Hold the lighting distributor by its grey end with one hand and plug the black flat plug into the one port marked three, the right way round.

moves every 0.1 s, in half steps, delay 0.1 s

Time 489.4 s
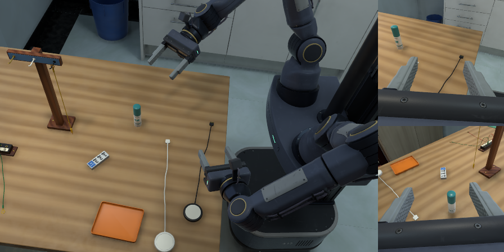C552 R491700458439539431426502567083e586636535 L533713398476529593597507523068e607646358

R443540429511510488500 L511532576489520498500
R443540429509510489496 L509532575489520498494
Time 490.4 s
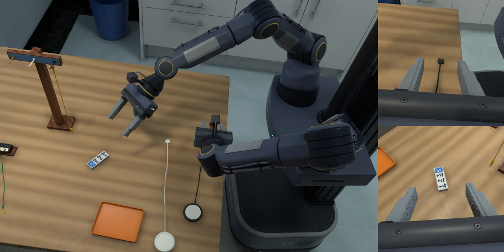C552 R460727420439563451438501578072e565662472 L537734439511547588599501487049e584654363

R466558462505506494500 L507532546494510500500
R477554472505504497500 L507530538496506499500
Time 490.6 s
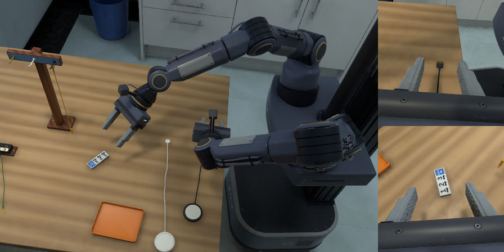C552 R456732416440565453439501579072e563667468 L537737442514548587599501484049e582655364

R483550480 L505528531496504499500
R488542489 L504524522497504500500
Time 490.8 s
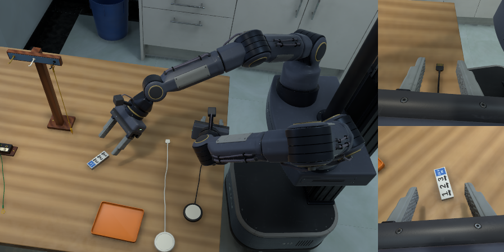C552 R454738413440567455440500580069e561675464 L538740446516549586598500482046e578657366

R493528496500500500500 L502518515
L503508508
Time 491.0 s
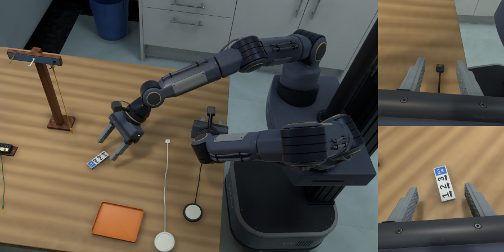C552 R452743412441567456440500580069e559682463 L538743449517550585598500480046e575659367

R502498501
hold
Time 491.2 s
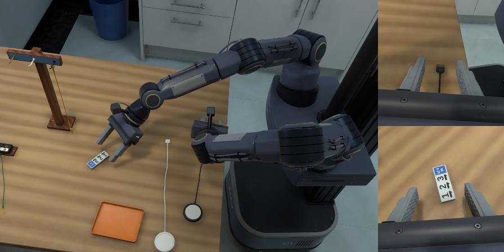C552 R452743412440567456440500580069e558682464 L538743449517550585598500480046e575659367

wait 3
R503498503
R505496504 L503496503
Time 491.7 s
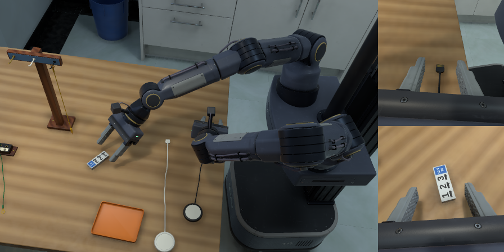C552 R452743412440567455440500580069e559682464 L538743449517550585598500480046e575659367

hold
hold
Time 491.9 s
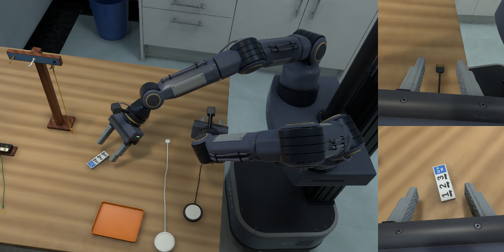C552 R453743412440567456440500580069e559681464 L539743449517550585598500480046e575659367

hold
R498510499500502500497 L502512507500500500493
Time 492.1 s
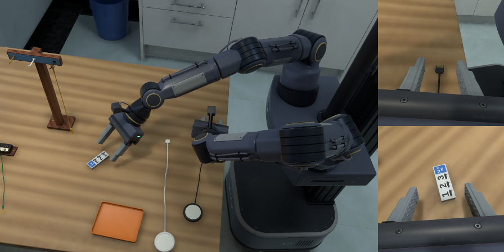C552 R453743412440567455440500580069e559681464 L539743449517550585598500480046e575659367

R495522496498502499492 L504524511500500500486
R495526496 L504526514
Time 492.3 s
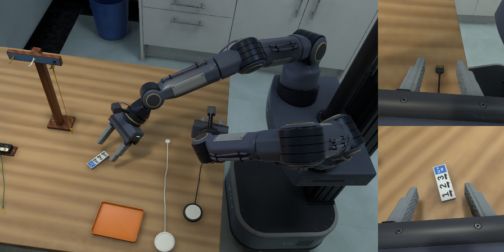C552 R452744412440567456440500580069e559682463 L539744449517550585598500480046e574659367

R495522496 L504524511500500500485
R497518497 L505518510
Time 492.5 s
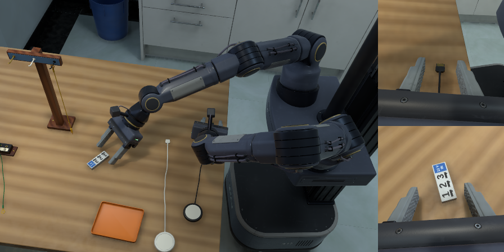C552 R452747411441567456441500580061e557685463 L539747451517550585598500480046e572661367

R497514500 L502514507
hold
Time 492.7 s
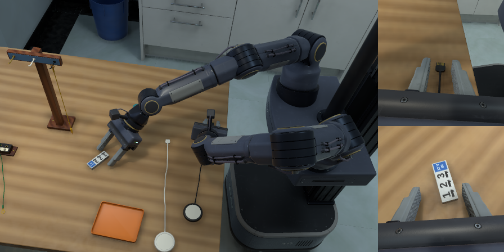C552 R451750410441567456441501580061e556688463 L539749452517550585598500480031e571664367

R503500500
hold
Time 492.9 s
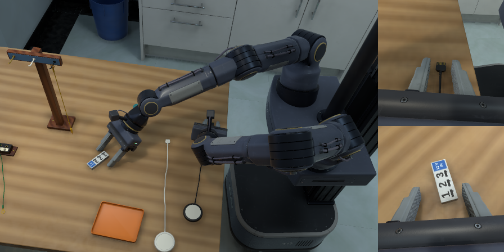C552 R451750410441567456441501580061e556689463 L539750452517550585598500480031e570664367

R502498501500500500460 L503500503500500500469
R503498503500500500460
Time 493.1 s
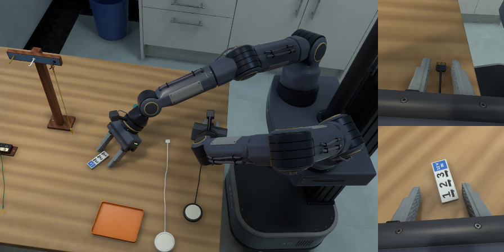C552 R451750410441567456441501580061e556689463 L539750452517550585598500480031e570664367

R503498503500500500460
hold
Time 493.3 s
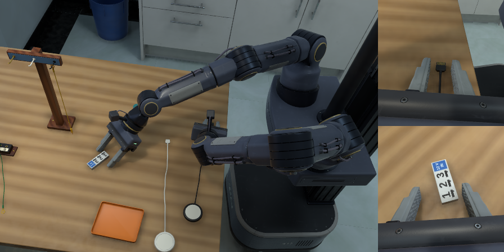C552 R451750410441567456441500580061e556689463 L539750452517550585598500480024e570664367

R500498503500500500460
R502498501500500500462
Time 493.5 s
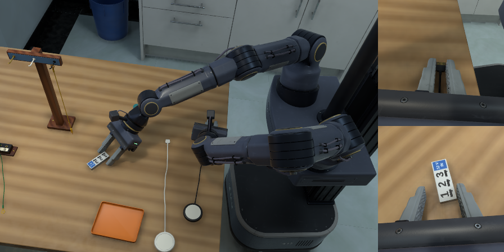C552 R451750410441567456441501580039e556689463 L539750452517550585598500480014e570664367

hold
R503498503
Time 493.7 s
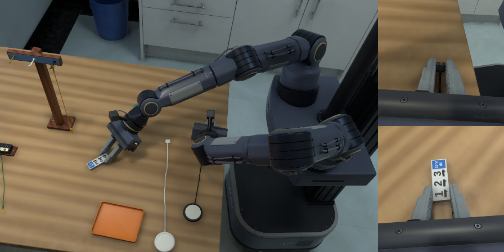C552 R451750410441567456441500580025e556689463 L539750452517550585598500480014e570664367

hold
hold
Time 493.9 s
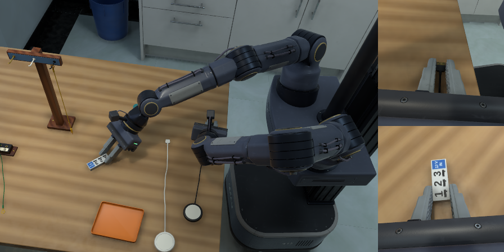C552 R451750410441567456441500580024e556689463 L539750452517550585598500480014e570664367

hold
hold
R510476501 L501486498
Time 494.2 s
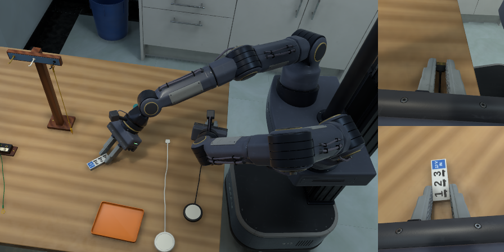C552 R451750410441567456441501580024e556689463 L539750452517550585598500480014e570664367

R520452499500498500500 L501474496
R531428501499496502500 L499466489500506500500
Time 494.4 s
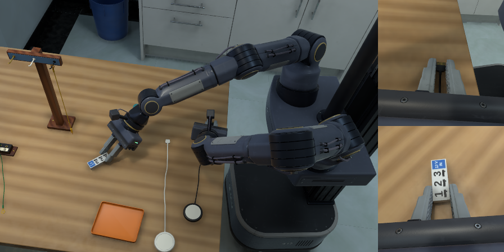C552 R452747410441567455440501580024e557687463 L539748451517550585598500480014e571663367

R542420510500492500500 L497466479500512500500
R552416522500484500500 L495470472498518499500
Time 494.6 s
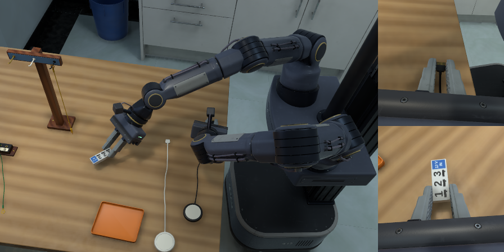C552 R455739410441567454439501579024e560680463 L539745450519550585597500478014e573661367

R562416533500474500500 L494476468500522500500
R565430541501468498500 L495484469500522500500
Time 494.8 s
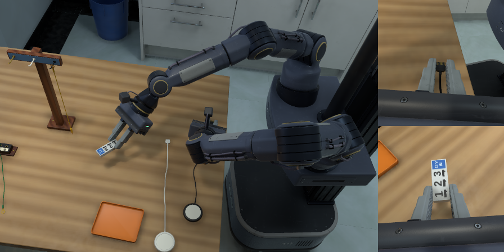C552 R461730413444567450434500575024e563669466 L538742446526550583596500471014e573660368

R567440545501462498500e516428573 L495488469500522500500
R566452550500460500500e510444573 L494492473500520500500
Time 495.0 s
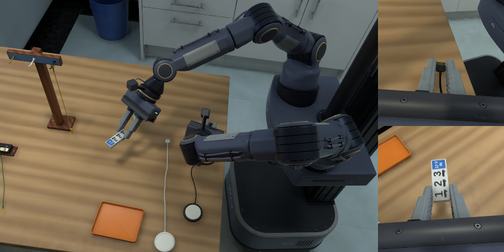C552 R468723417451567444425500566024e566659473 L537741443532550581593500463014e572660369

R561462551500460500500 L494494476500518500500
R560468550498460499500 L496496478500516500500
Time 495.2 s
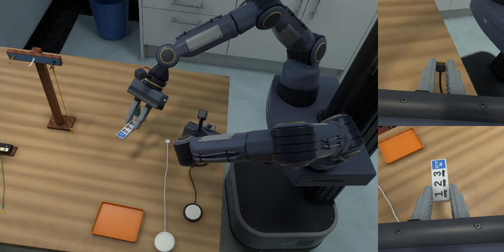C552 R475719422459567438416500555024e568652481 L536740440538550578590500457014e571661369

R557474550501460498500 L497496479500514500500
R554482548501462498500 L497498482500512500500
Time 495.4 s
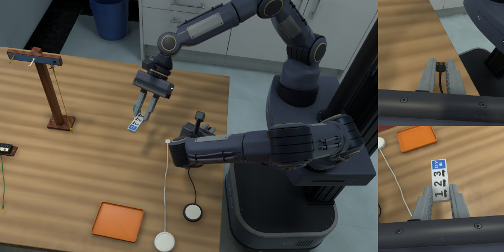C552 R481715427469567432409500542024e569648489 L536740437542550576587500451014e570663369

R554486548500460500500 L496498480500510500500
R551488548498460499500 L496500483500506500500
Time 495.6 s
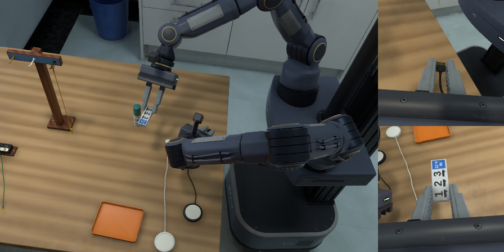C552 R487714432479567429404500529024e569646494 L535739435546550574585500448014e569664370

R551492548501460498500 L496500486500504500500
R551496545501462498500 L498498493
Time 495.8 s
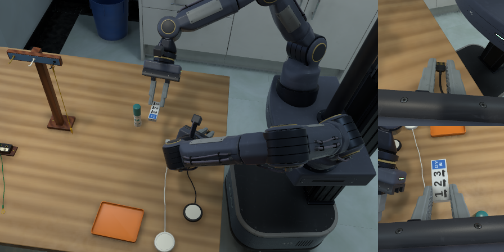C552 R492712437489567426401500514024e569645500 L535739433547550573584500446014e568665369

R551498542500462500500 L500498497
R550500544500462500500
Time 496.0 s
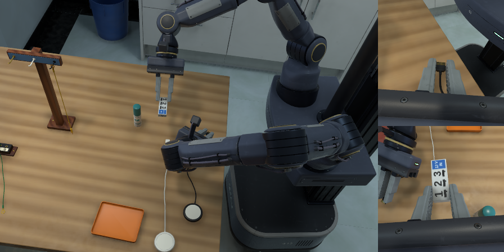C552 R499712442502567426400499497024e569644505 L534739432548549573584500445014e568665369

R548502542501460498500
R548506539501460498500
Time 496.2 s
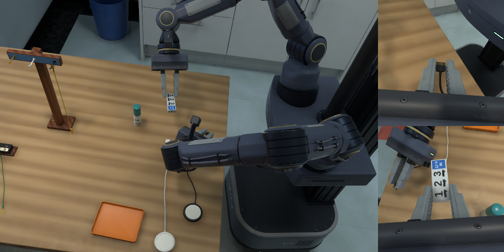C552 R503712446510567426401499486024e569644506 L534739432547550573584500445014e568665369

R549510538500462500500
R549512535498462499500
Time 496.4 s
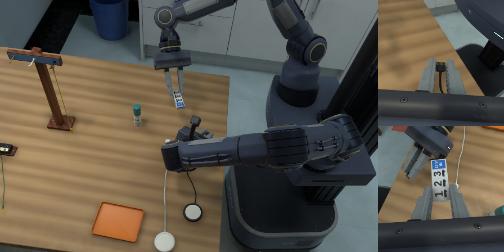C552 R508713450521567429404500472024e567645508 L534739432547550573584500445014e568665369

R547512531500462497500
R547518528501462498500
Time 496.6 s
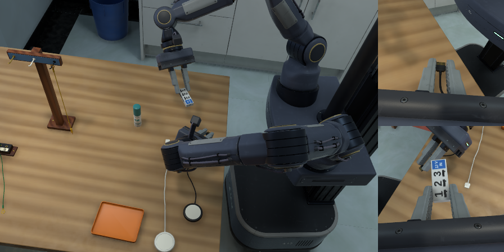C552 R513714453531567432409500459024e567646509 L534739432547550573584500445014e568665369

R548522524500462500500
R548526518500462500500
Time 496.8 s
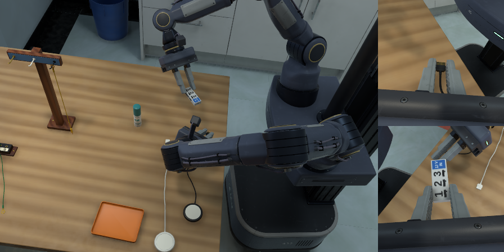C552 R518717456540567437416500446024e565647510 L534739432547550573584500445014e568665369

R549532511500460500500
R548544500500462500500
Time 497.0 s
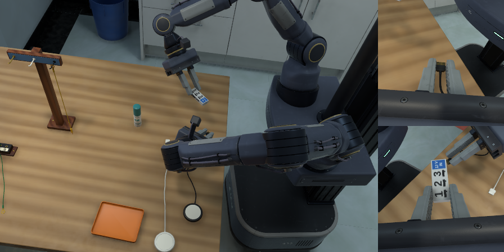C552 R523720458548567443424500435024e564648509 L534739432547550573584500445014e568665369

R547554486500464500500e482520466
R539556471502472501500 Le498506496
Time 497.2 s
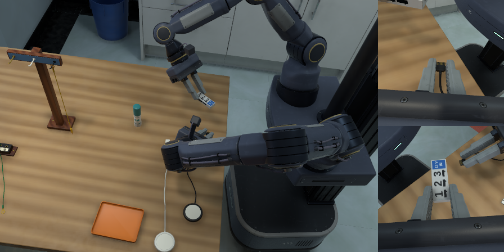C552 R529726457557567452436500423024e562651506 L534739432547550573584500445014e568665369

R528556458502480501500
R518550455500490500500
